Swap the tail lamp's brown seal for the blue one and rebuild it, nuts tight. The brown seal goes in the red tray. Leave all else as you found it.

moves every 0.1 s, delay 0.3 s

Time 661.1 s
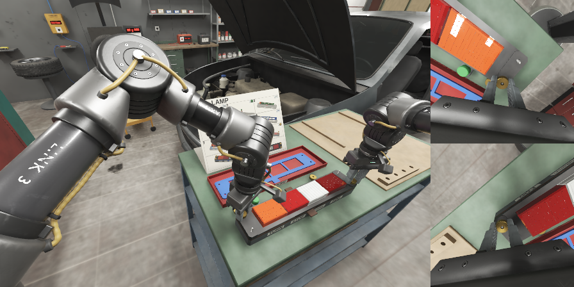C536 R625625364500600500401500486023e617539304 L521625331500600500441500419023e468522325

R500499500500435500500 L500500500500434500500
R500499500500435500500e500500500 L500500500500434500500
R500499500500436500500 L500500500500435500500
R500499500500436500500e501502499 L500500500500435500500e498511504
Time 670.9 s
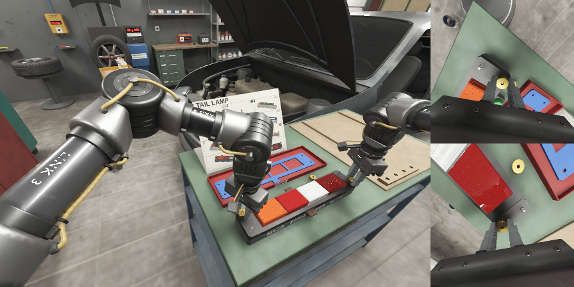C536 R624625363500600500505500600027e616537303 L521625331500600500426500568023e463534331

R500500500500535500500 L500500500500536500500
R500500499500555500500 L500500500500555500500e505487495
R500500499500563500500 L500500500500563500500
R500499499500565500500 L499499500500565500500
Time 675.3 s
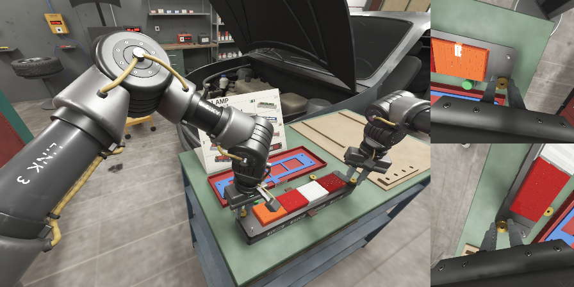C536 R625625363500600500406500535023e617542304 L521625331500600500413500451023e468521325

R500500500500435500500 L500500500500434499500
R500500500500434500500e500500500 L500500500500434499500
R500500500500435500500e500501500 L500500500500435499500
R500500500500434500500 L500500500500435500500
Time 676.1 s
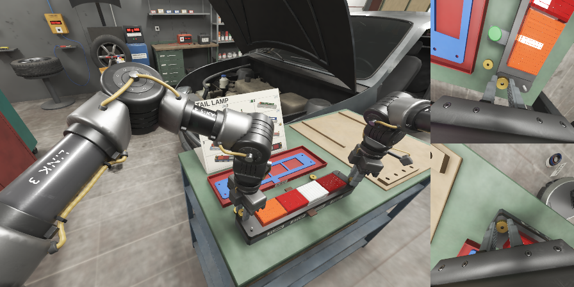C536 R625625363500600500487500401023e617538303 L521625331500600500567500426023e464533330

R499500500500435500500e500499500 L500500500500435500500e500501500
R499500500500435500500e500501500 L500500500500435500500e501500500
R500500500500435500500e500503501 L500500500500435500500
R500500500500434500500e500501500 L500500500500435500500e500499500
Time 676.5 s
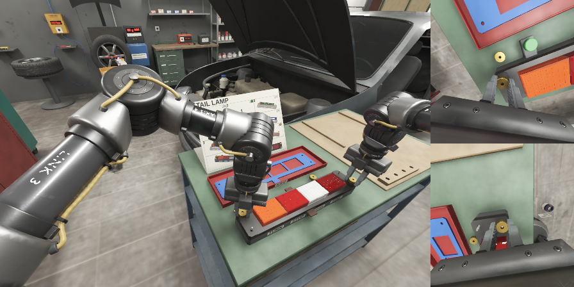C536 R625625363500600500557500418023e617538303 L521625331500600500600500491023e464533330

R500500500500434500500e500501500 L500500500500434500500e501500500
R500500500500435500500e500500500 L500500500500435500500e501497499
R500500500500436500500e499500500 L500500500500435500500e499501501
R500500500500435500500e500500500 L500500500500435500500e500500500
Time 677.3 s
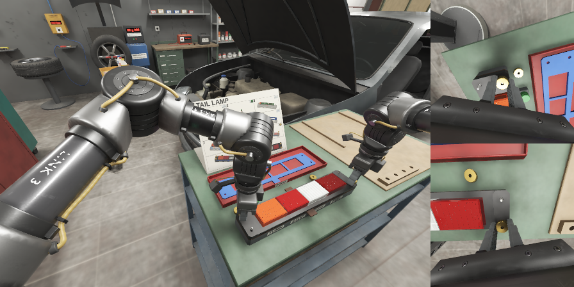C536 R625625363500600500575500566023e617538303 L521625331500600500497500600023e464533330

R500500500500480500500
hold
hold
R500500500500500500511 L500500500500500500511
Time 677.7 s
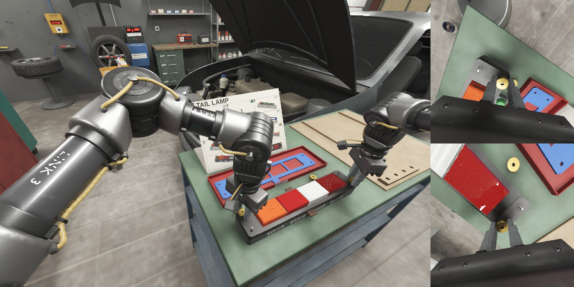C536 R625625363500600500509500600023e617537303 L521625331500600500429500571023e464533330

hold
hold
hold
R500499500500504500500 L499500500500504500500
R499499500500524500500 L499500500500523500500
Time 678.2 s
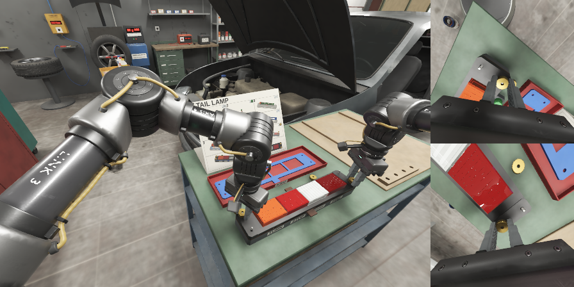C536 R625625363500600500505500600027e616536303 L521625331500600500427500568024e464534330

R499499500500546500500 L499500500500545500500e505487495
R500500499500561500500 L500500500500561500500
R501501499500565500500 L500499500500565500500
R501500499500566500500 L500499499500566500500
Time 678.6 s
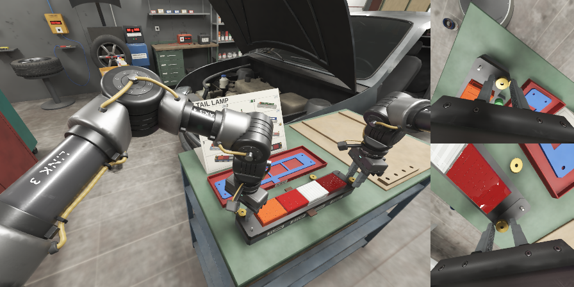C536 R625624364500600500514500599034e616537303 L521625331500600500433500574034e463533330

R499500500500565500500e500507501 L500500499500565500500e505484493
R499499500500565500500e499501501 L500500500500566500500
R499500500500564500500 L500500500500565500500
R500499500500565500500e499500501 L500499500500565500500
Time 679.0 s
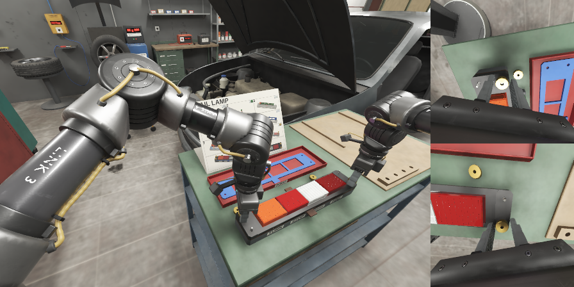C536 R625625363500600500581500558034e618541304 L521625331500600500507500600034e465528328

R500500499500566500500e499499501 L500499500500565500500
R500500500500565500500e499497500 L500500500500565500500e504491495
R499500500500565500500e500500500 L499500500500565499500
R500499500500565500500e500500501 L499500500500565499500e498500501
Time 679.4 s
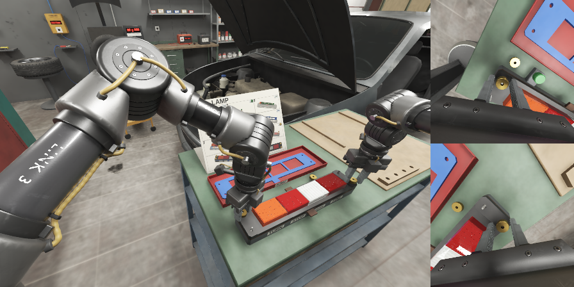C536 R625624363500600500598500478034e618542304 L521625331500600500580501560034e468522325

R500500500500565500500e499500501 L500500500500565500500
R500500500500565500500e499500500 L500500500500565500500e499501501
R500500500500565500500 L500499500500566500500e500500500
R500500499500565500500e500501500 L500499500500565500500e497502502
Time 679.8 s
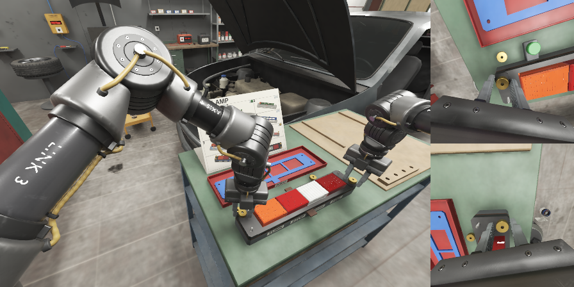C536 R625625363500600500548500412034e618542304 L521625331500600500598500481034e469519323

R500500499500566500500e499500500 L500500500500566500500e500501501
R499499499500565500500e499497500 L500500500500565500500e500500500
R499499500500565500500e499499501 L500500500500565500500e500500500
R500500500500565500500e499500501 L500500500500565500500e500498499
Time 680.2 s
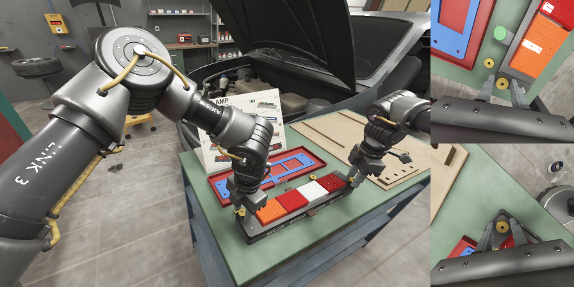C536 R625625364500600500466500406034e618543304 L521625331500600500550500414034e469519323

R500500500500565500500e499500501 L500500500500565500500e499501501
R500500500500566500500e500500500 L499500500500565500500
R500500500500566500500e500500500 L499500500500566500500e499501501
R500500500500566500500e500501500 L499500500500566500500
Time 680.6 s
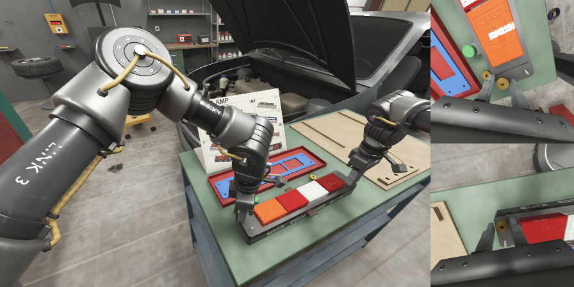C536 R625625363500600500404500472034e617542304 L521625331500600500459500409034e469519323

R500500499500561500500 L500500499500561500500
R499499500500541500500 L500499500500541500500
R500499499500519500500 L501499499500519500500
L500500500
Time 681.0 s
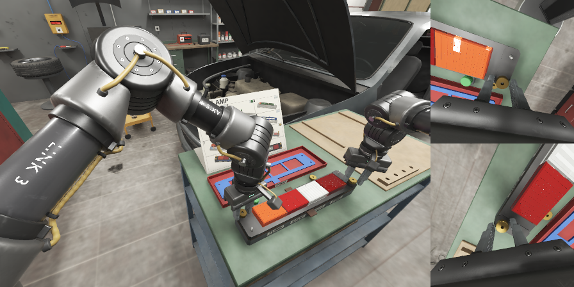C536 R625625363500600500411500545034e617542304 L521625331500600500408500461034e469519323

hold
hold
hold
R500500500500500500466 L500500500500500500466
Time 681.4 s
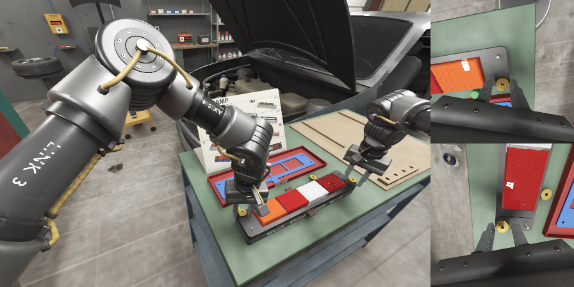C536 R625625363500600500433500574034e617543304 L521625331500600500400500497034e470517322

hold
hold
hold
hold
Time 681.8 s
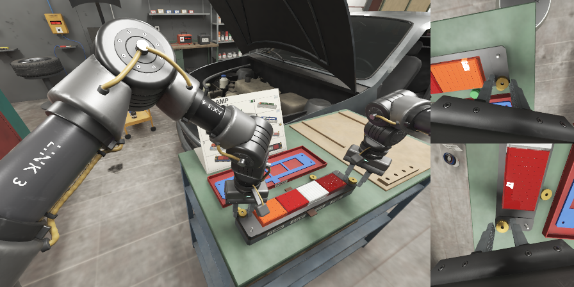C536 R625625363500600500433500574027e618543304 L521625331500600500400500496034e470517322

hold
R500500500500496500500 L500499499500496500500
R500500500500476500500 L500499499500477500500
R500500500500454500500e499490499 L500499499500454500500
R500500500500439500500 L500499500500439500500
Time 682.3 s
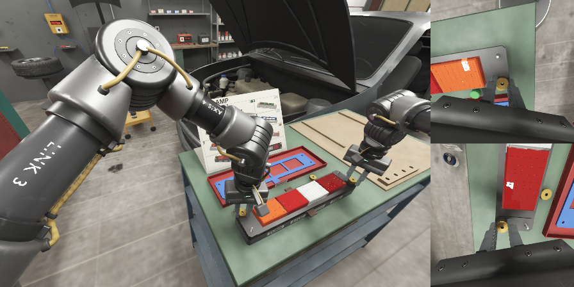C536 R625625363500600500433500574023e617543304 L521625331500600500400500496023e471517322

R500500500500435500500 L500499500500435500500
R500500500500435500500 L500499500500435500500
R500500500500435500500 L500499500500434500500
R500500500500434500500e499497500 L500499500500434500500
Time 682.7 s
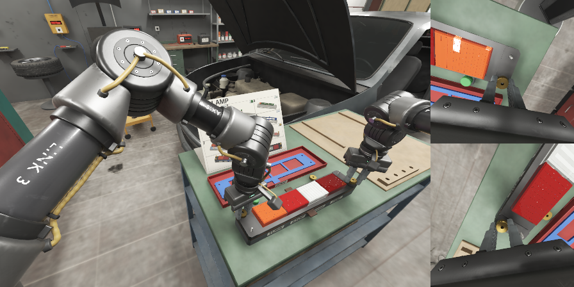C536 R625625363500600500403500526023e617541304 L521625331500600500418500442023e469520324

R500500500500434500500e500501500 L501499500500434500500
R500500500500435500500e501503500 L501499500500435500500
R500500500500435500500e500500500 L501499500500435500500
R500500500500434500500e500500500 L501499500500434500500
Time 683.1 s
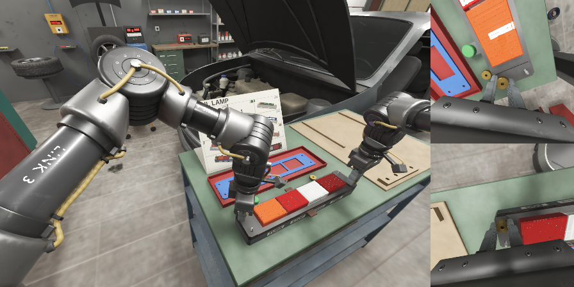C536 R625625363500600500417500444023e617538303 L521625331500600500489500401023e466526327

R500500500500435500500e500500500 L501499500500435500500
R500500500500435500500e500501500 L501499500500435500500e498505502
R500500500500434500500e500501500 L500499500501434500500e499502501
R500500500500435500500 L500499500501435500500e501497499
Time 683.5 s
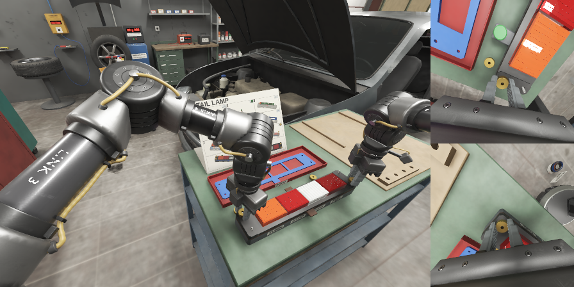C536 R625624363500600500497500400023e617538303 L521625331500600500574500433023e464533330

R500500500500435500500e500500500 L500499500500435500500e500499500
R500500499500435500500e500501500 L500499500500435500500e502497499
R500500499500435500500e501503500 L500499500500435500500e500499500
R500500499500435500500e500501500 L500499500500435500500e500499500
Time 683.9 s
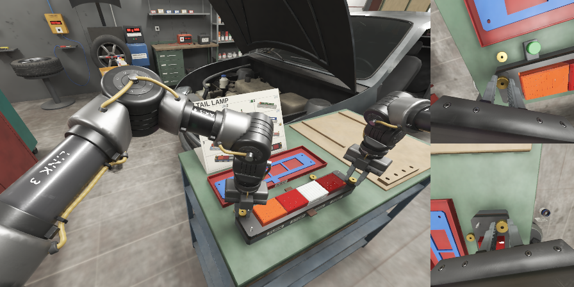C536 R625625363500600500566500424023e617538303 L521625331500600500600500502023e464533330

R500500500500435500500e500501501 L499499500500435500500e500499499
R500500500500435500500e499501501 L499499500500434500500
R500500500500435500500 L499499500500435500500e500499500
R500500500500435500500e500500500 L499499500500435500500
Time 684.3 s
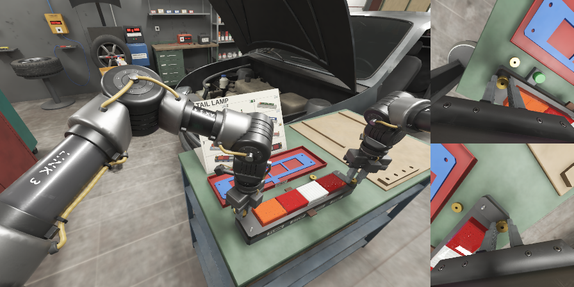C536 R625624363500600500600500498023e617538303 L521625331500600500566500576023e464533330

R500500500500434500500e500502500 L499499500500435500500e501497499
R500500500500435500500 L499499500500435500500e500501500
R500500500500439500500 L499499499500438500500
R500500500500458500500 L499499499500457500500
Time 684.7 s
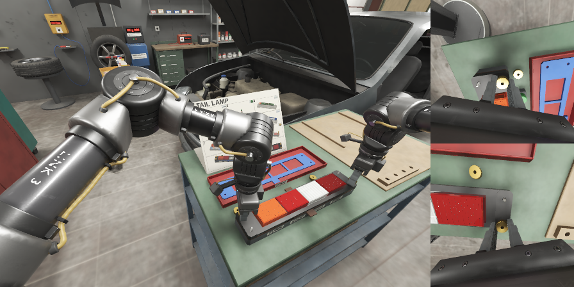C536 R625625363500600500568500574023e617538303 L521625331500600500487500599023e464533330

R500500500500480500500
hold
hold
hold
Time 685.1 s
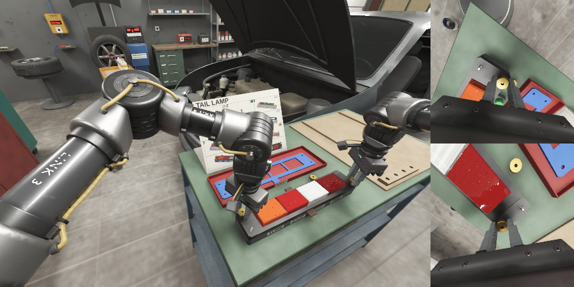C536 R625624363500600500507500600023e616536303 L521625331500600500427500569023e463535331

R500500500500501500511 L499499499500500500511
hold
hold
hold
L500500500
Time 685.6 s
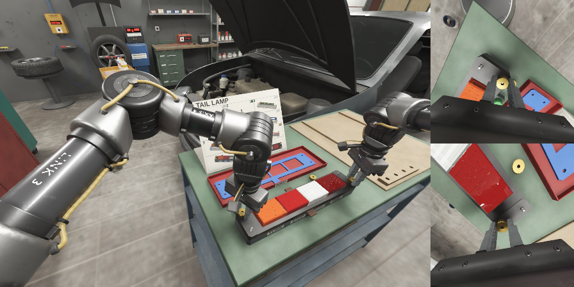C536 R625624363500600500505500600024e616536303 L521625331500600500427500568023e463535331

hold
R500500500500512500500 L500501500500513500500
R500500500500535500500 L500500500500535500500e502490497
R500500499500555500500 L500500500500555500500
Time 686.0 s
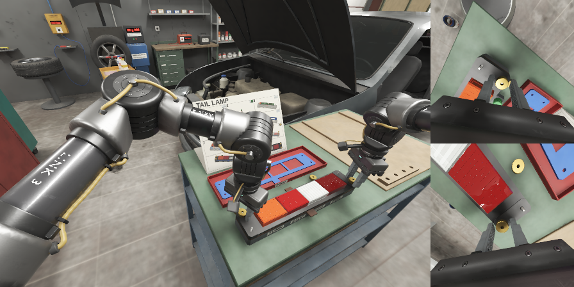C536 R625624363500600500505500600034e616536304 L521625331500600500426500568034e463535331

R500499499500564500500 L500499500500564500500
R500500499500565500500 L500500499500565501500e505485494
R500500500500565500500 L500500500500565500500
R500501500500565500500e501508501 L500500500500565500500
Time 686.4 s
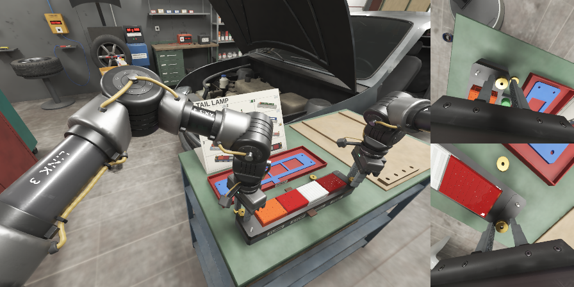C536 R625624363500600500541500591034e617538303 L521625331500600500456500590034e464533330

R500500500500565500500e499501501 L499499500500566500500
R499499500500565499500 L499499500500565500500
R499499500500564500500e499499500 L499499499500565500500e507483491
R499500499500565500500 L500500500500564500500
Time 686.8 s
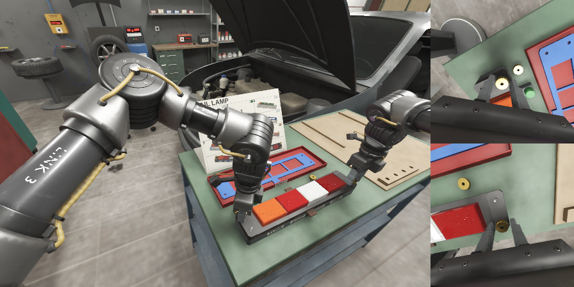C536 R625625363499600500596500530034e618542303 L521625331500600500538500592034e465528328

R500500500500565500500e500499500 L500500500500565500500
R500500500500566500500e499499500 L500500500500566500500e504492495
R500499500500565500500e499496500 L500499500500565499500
R500499500500565500500 L500500499500565499500e500500500
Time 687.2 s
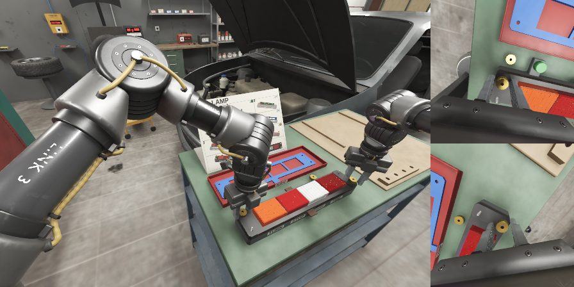C536 R625624363500600500586500449034e618542304 L521624331500600500594500533034e468521325

R499499500500565500500e499500501 L499499500500565500500
R500500499500565500500e499500501 L500500500500565500500e499503502
R500500499500565500500e499499500 L500500500500565500500e500501501
R500500499500566500500e500500500 L500500500500565500500e498504503
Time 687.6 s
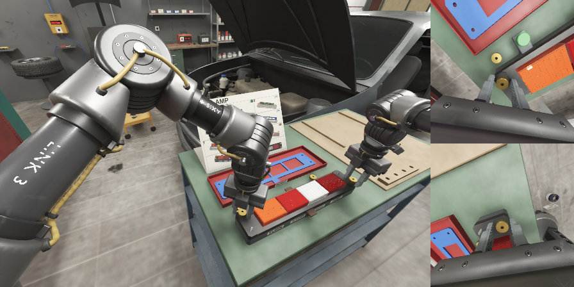C536 R625624363500600500508500400034e618542304 L521625331500600500581500442034e469519323

R500500500500565500500e499500501 L499500500500565500500e499501501
R500500500500565500500e499499501 L500500500500565500500e500500500
R500500500500565500500 L500500500500565500500e500500500
R499500500500565500500e500500500 L500499500500565500500e501498499
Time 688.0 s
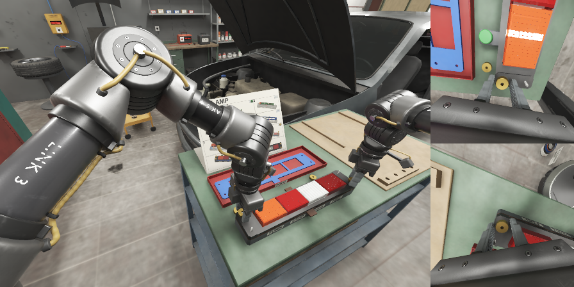C536 R625625363500600500439500421034e618542303 L521625331500600500521500402034e469519323

R500500499500565500500e500499500 L500500500500565500500e499501501
R500499500500565500500 L500500500500565500500
R500499500500565500500e500501500 L500500500500565500500
R500500500500553500500 L499499500500553500500
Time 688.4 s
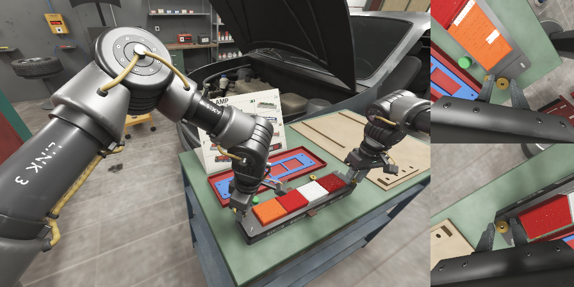C536 R625625363500600500400500494034e618543304 L521625331500600500441500419034e469519323

R500500499500530500500 L500499499500531500500
hold
R499500500
hold
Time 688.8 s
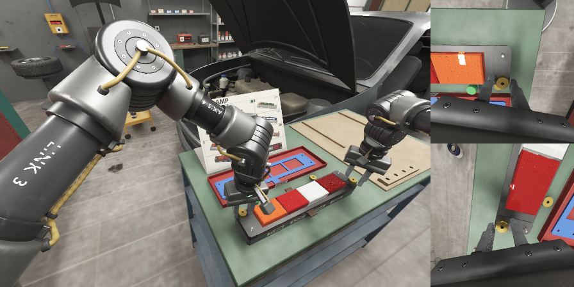C536 R625625363500600500427500568034e617543304 L521625331500600500401500487034e471517321

hold
hold
R500499500500500500466 L500500500500500500466
hold
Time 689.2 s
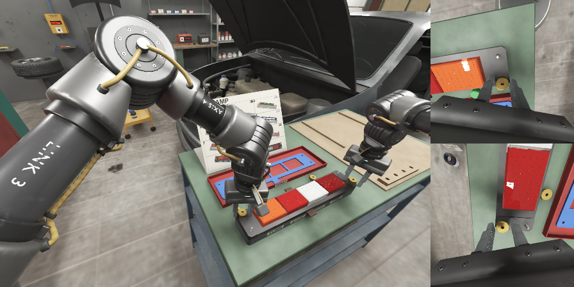C536 R625625363500600500433500574034e617543304 L521625331500600500400500497034e471516321

hold
hold
hold
hold
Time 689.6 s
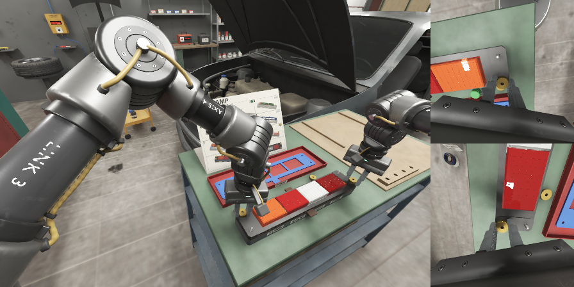C536 R625625363500600500433500574023e617543304 L521625331500600500400500497023e471516321

R500500500500488500500 L500500500500486500500
R500500500500466500500 L500500500500463500500
R500500500500446500500e499488498 L500500500500442500500
R500500500500438500500 L500500500500434500500
R500500500500437500500 L500500500500432500500
R500500500500437500500e500495499 L500500500500431500500
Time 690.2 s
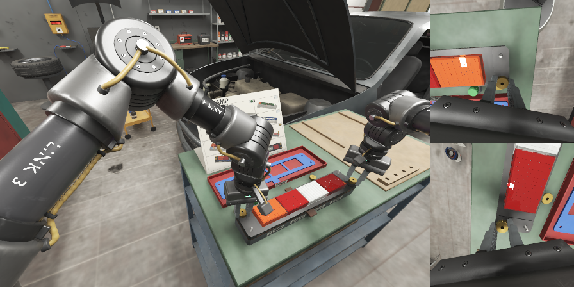C536 R625625363500600500421500562023e617542304 L521625331500600500402500478023e470517322

R500500500500437500500 L500500500500431500500
R500500500500436500500e500499500 L500500500500431500500
R500500500500436500500e500500500 L500500500500431500500
R500500500500436500500 L500500500500431500500
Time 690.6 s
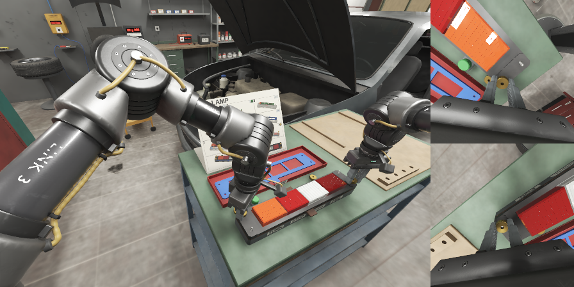C536 R625624363500600500401500486023e617538303 L521625331500600500453500412023e467523326

R499500500500436500500e501502500 L500500500500431500500
R499500500500437500500 L500500500500432500500
R499500500500437500500e501504500 L500500500500432500500e498508503
R499500500500436500500 L500500500500431500500e499503501
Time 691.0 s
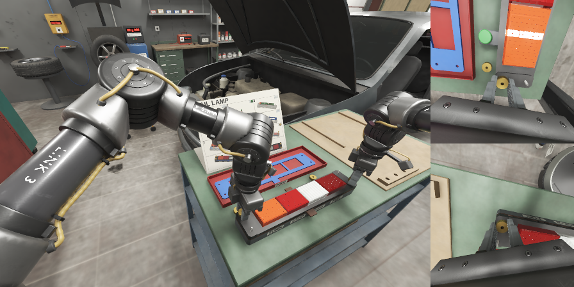C536 R625624363500600500443500418023e617537303 L521625331500600500540500408023e465529329

R499500500500437500500e500501500 L500500500500432500500e502498499
R499500499500437500500e500501500 L500500500500431500500e501499500
R499500499500436500500e500503500 L500500500500430500500e501498500
R499500499500436500500 L500500500500431500500e500501500
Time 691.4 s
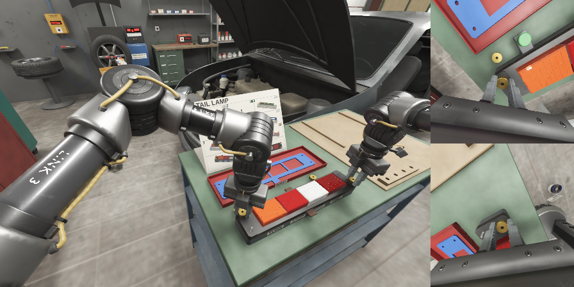C536 R625624363500600500522500402023e617538303 L521625331500600500596500473023e464533330

R499500499500436500500e499500501 L499500500500432500500e500500500
R500500500500437500500e499501501 L499500500500432500500e500501500
R500500500499437500500e499503501 L499499500500445500500
R500500499500436500500e500502501 L500496500500468500500
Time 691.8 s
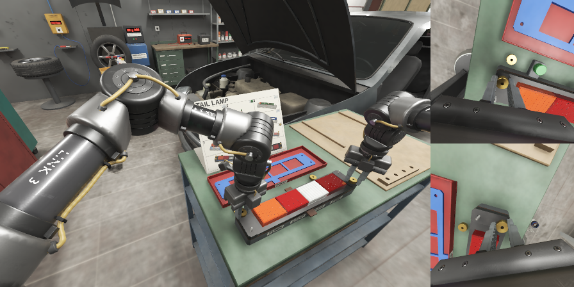C536 R624624363500600500587500450023e617537303 L521624331500600500581500559023e464532330

R500498499500448500500 L500495500
R500496500500471500500
R500495500
hold
